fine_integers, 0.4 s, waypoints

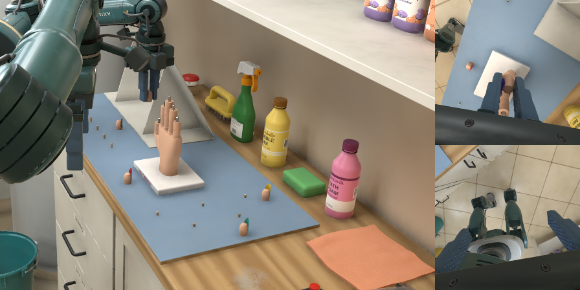R 252 -139 349, 0 0 -100, 0 -100 0, 110. L 371 466 191, -1 0 -100, 83 56 0, 18. Base. Camera 318 -960 735, 14 89 -42, 99 -12 7
25238,-13934,34852,-31414,-3,-11,11000,37126,46574,19099,-14794,-27659,48,1765,0,0,0

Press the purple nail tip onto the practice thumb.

25238,-13934,34851,-31406,-6,-4,11000,39720,45289,18493,-17877,-25837,-3,0,27,-9,-8
